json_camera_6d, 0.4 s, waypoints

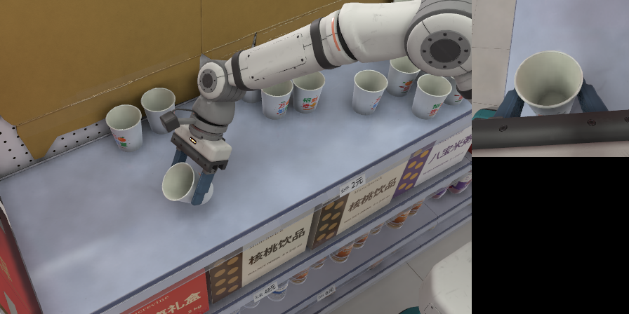R -95 59 928, -33 85 40, -66 -51 55, 63. Camera 833, 0 -63 -78
{"arm": {"position": [-0.095, 0.059, 0.928], "rotation": [-0.675, 0.085, -0.733, -0.660, -0.512, 0.549], "gripper": 0.063}}

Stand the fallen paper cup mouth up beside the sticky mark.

{"arm": {"position": [-0.132, 0.089, 0.904], "rotation": [-0.377, -0.208, -0.902, -0.778, -0.458, 0.431], "gripper": 0.062}}
